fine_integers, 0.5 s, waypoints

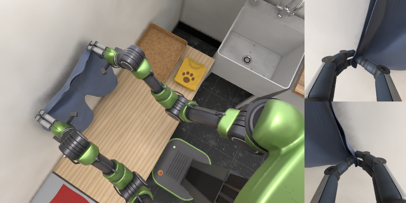R 757 -242 616, 99 5 -14, 14 0 99, 0, tips 0 -5 146, 12 7 148, -12 6 147. L 757 93 616, 99 -5 -14, -14 1 -99, 0, tips 0 5 141, 12 -7 144, -12 -6 144. Base. Camera 319 -15 1373, 12 -20 -97, -86 -51 0
75707,-24155,61634,12886,13551,11791,0,0,-536,14604,1152,744,14757,-1152,590,14658,75710,9264,61610,-12824,13501,-11769,0,0,541,14072,1151,-721,14447,-1151,-628,14364,0,0,0

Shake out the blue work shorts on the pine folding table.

75686,-24174,55638,12888,13549,11790,0,0,2655,12439,1152,-1884,13298,-1152,-1730,13303,75702,9274,55623,-12812,13496,-11770,0,0,-1338,12975,1151,996,13596,-1151,918,13565,11,1,0
